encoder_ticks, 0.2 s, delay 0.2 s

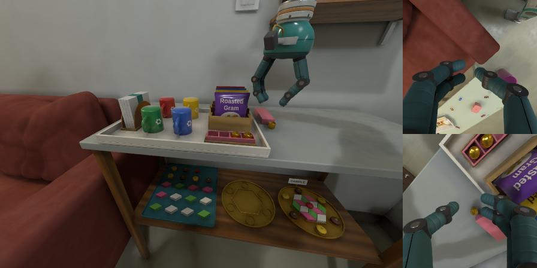R joints 71 80 -39 116 87 -97 27, 455 -307 114, 4 -3 -100, 91 42 2, 32, tips 0 -25 146, 12 24 147, -12 24 147. L joints 65 101 -28 111 104 -97 48, 419 401 206, 1 0 -100, -97 -24 -1, 13, tips 0 16 146, 12 -14 147, -12 -14 147. Torso joints 414. Base. Head -18 28. Camera 187 -28 192, 84 -27 -47, -31 -95 0
2853,2956,1604,3364,3035,942,2355,32,0,-25,146,12,24,147,-12,24,147,2783,3196,1732,3316,3236,946,2599,13,0,16,146,12,-14,147,-12,-14,147,414,0,0,2048,1842,2367

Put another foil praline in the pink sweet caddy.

2831,2968,1601,3274,3032,971,1974,32,0,-25,146,12,24,147,-12,24,147,2783,3196,1732,3316,3236,946,2599,13,0,16,146,12,-14,147,-12,-14,147,414,0,0,2048,1842,2367
